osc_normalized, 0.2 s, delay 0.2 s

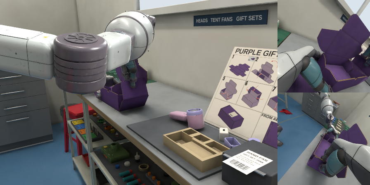R 738 -142 127, 0 -14 -99, 0 99 -14, 0, tips 24 41 152, 33 59 154, 9 56 78. L 749 101 29, -3 -88 -47, -100 5 -4, 119, tips 23 18 150, 31 -130 153, 8 -124 156. Base. Camera 283 -1086 368, 44 86 -26, 88 -47 -6

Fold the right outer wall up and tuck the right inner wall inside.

[0.000, 0.003, 0.002, 0.000, 0.000, 0.000, 1.00, 0.000, 0.000, 0.000, 0.000, 0.000, 0.000, 0.000, 0.000, 0.000, 0.000, 0.000, 0.000, 0.000, 0.000, 0.000, -0.84, 0.000, 0.000, 0.000, 0.000, 0.000, 0.000, 0.000, 0.000, 0.000, 0.000, 0.000, 0.000]
